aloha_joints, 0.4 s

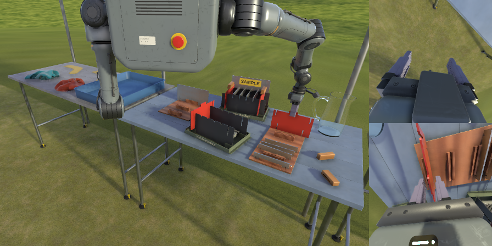R joints 73 56 -115 50 -53 15 27, 468 -599 1028, 0 0 -100, -91 42 0, 28. L joints -10 -3 27 112 10 -102 -37, 321 419 1043, 0 0 -100, 0 -100 0, 94. Torso joints 702. Base. Camera -778 -194 1592, 87 15 -48, 17 -98 0
[-0.177, -0.048, 0.473, 1.962, 0.178, -1.786, -0.647, 1.00, 1.274, 0.972, -2.006, 0.881, -0.924, 0.269, 0.476, 0.29, 0.702, 0.000, 0.000, 0.000]

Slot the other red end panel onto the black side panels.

[-0.176, -0.048, 0.473, 1.962, 0.178, -1.786, -0.648, 1.00, 1.269, 0.968, -2.005, 0.875, -0.920, 0.271, 0.475, 0.00, 0.702, 0.000, 0.000, 0.000]
